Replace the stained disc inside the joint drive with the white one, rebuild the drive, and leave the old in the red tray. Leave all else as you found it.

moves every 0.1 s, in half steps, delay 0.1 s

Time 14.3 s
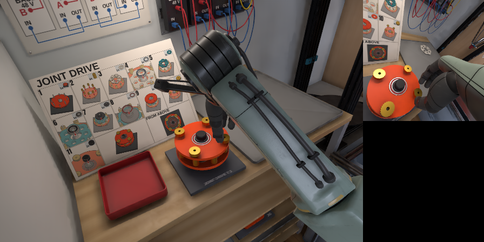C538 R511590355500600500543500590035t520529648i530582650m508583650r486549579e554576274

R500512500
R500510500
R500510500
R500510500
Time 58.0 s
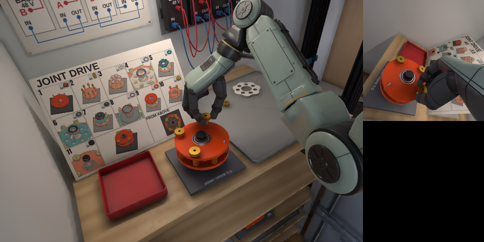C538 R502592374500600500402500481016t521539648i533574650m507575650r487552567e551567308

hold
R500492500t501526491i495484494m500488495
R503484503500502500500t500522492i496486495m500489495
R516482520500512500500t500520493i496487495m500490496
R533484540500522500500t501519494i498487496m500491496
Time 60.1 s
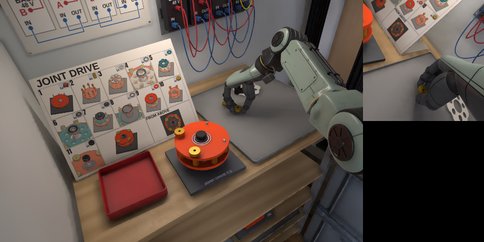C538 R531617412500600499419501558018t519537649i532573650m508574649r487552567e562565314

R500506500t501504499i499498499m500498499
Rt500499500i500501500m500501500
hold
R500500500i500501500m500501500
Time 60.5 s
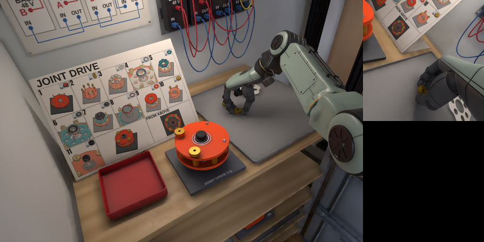C538 R531618412500600500419500558020t520535649i532574650m508575649r487552567e562565313

Rt500499500i500501500m500501500
Rt500497500i500503500m500503500
Rt500493500i500509500m500507500r500498504
Rt500490499i499514499m500509500r500497507
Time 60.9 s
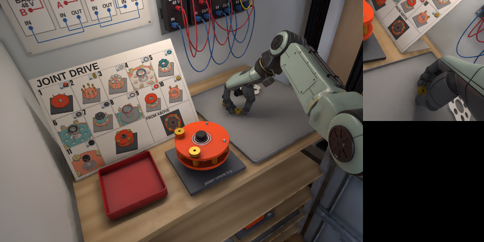C538 R531618412500600500419500558024t519534649i532575650m508577650r487552567e562565313

Rt500494500i499508500m500505500r500497508
Rt500499500r500499507
Ri500498500r500500505
Rr500500503
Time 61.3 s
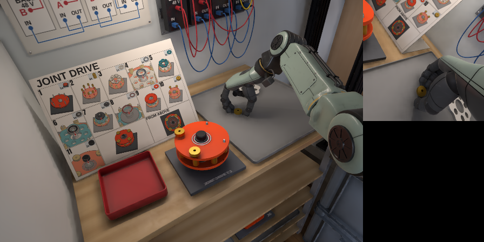C538 R531618412500600500419500558041t519526649i531586650m508585650r487548576e561565313

Rt500501500r500500502
hold
hold
R500492500
R500484500
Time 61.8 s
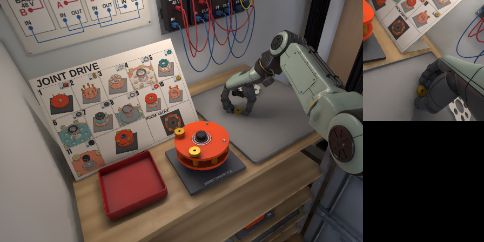C538 R531618412500600500418500558038t519527649i531585650m508585650r487549580e561565313

R500476500
R500470500t500502500i500499500m500499500
R500474500i499500500m501500500
R500480500t500506499i500498500m500498500r500500499
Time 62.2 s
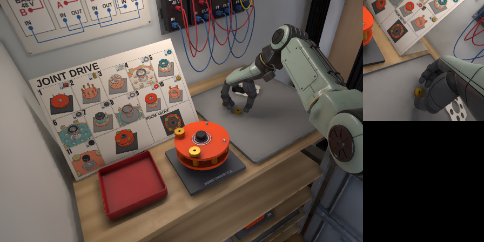C538 R531613412500600500418500558038t520528649i531585650m508584650r487549580e561565313

R500480500t500502500i500498500m500498500r500500501
R496474499500502500500t500504500r500500499
R485472487500512500500t500499500r500500501
R475474475500524500500
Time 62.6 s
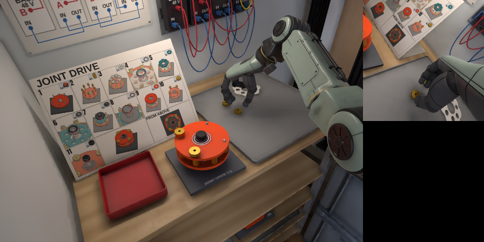C538 R531608412500600500419500559032t520532648i531583650m508582650r487549580e561565314

R467472466500532500500t500498500
R462468462500534500500
R460466461500534500500
R461466464500534500500
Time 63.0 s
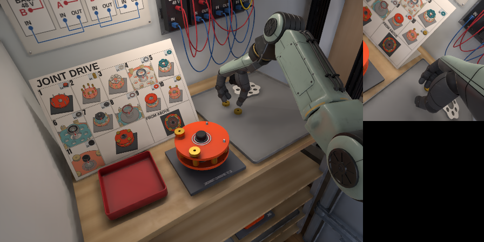C538 R524601405500600500434500575033t520531648i531582650m508582650r487549580e558569304

R461468464498536499500
R460468461498536499500
R460468461500536500500
R460472461500534500500
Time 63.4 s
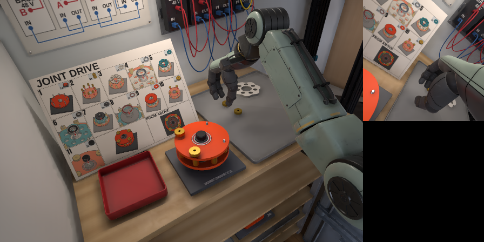C538 R516594397500600500457500590033t520531648i531582650m508582650r487549580e554572296

R458478461498534499500
R456484460498536499500
R455492458500536500500
R454498455500534500500
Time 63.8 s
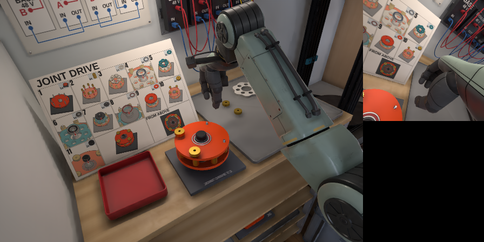C538 R507589388500600500483500599033t520531648i531582650m508582650r487549580e550573292

R454500455498534499500
R453502457498536499500
R453504457498536499500
R453504457498534499500
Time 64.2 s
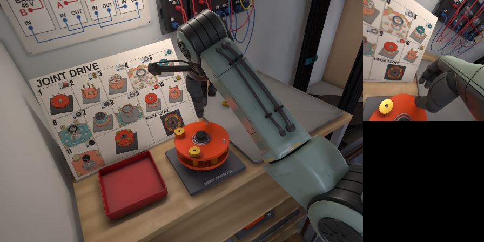C538 R496589378500600500511500599033t520531648i531582650m508582650r487549580e545572289

R453502457500534500500
R455502458500534500500
R463502465498528499500
R473502474498520499500
